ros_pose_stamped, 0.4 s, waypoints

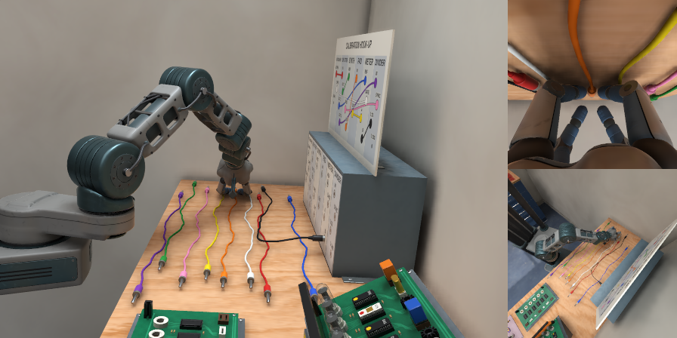R 650 348 29, 31 69 -66, -46 71 53, 33, tips 0 -26 157, 26 0 157, 0 26 157, -26 0 157. Base. Camera 87 -1054 447, 40 89 -23, 92 -39 6
pose: {position: {x: 0.6496, y: 0.3475, z: 0.0289}, orientation: {x: -0.170, y: 0.894, z: 0.341, w: 0.235}}
gripper: {position: 0.0331}
thumb: {thumb_x: 0.0000, thumb_y: -0.0265, thumb_z: 0.1571}
index: {index_x: 0.0257, index_y: 0.0000, index_z: 0.1573}
middle: {middle_x: 0.0000, middle_y: 0.0256, middle_z: 0.1571}
ring: {ring_x: -0.0256, ring_y: 0.0000, ring_z: 0.1572}
base: {forward: 0.0000, left: 0.0000, turn_left: 0.000}

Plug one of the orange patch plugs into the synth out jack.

pose: {position: {x: 0.6508, y: 0.3472, z: 0.0237}, orientation: {x: -0.169, y: 0.895, z: 0.340, w: 0.235}}
gripper: {position: 0.0000}
thumb: {thumb_x: 0.0000, thumb_y: -0.0119, thumb_z: 0.1497}
index: {index_x: 0.0020, index_y: 0.0000, index_z: 0.1458}
middle: {middle_x: 0.0000, middle_y: 0.0026, middle_z: 0.1459}
ring: {ring_x: -0.0025, ring_y: 0.0000, ring_z: 0.1460}
base: {forward: 0.0004, left: 0.0000, turn_left: 0.000}
